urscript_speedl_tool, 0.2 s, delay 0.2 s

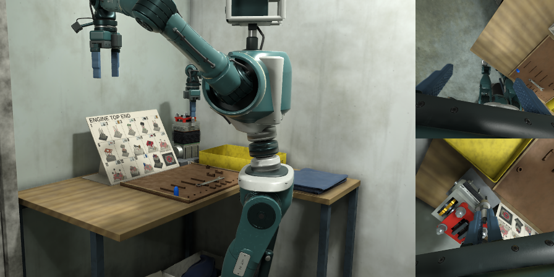R -69 265 2121, 0 100 -1, 27 -1 -96, 10. L -300 47 1325, 0 100 0, 23 0 97, 110. Base. Camera 1330, 0 18 98, 100 -2 0

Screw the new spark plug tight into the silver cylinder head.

speedl(in_tool([0.000, 0.000, 0.000, 0.01, 0.01, 0.13]), a=5) # right
rq_move(255) # right
speedl(in_tool([0.000, 0.000, 0.000, 0.00, 0.00, 0.00]), a=5) # left
rq_move(0) # left
set_base([0.000, 0.000, 0.00])
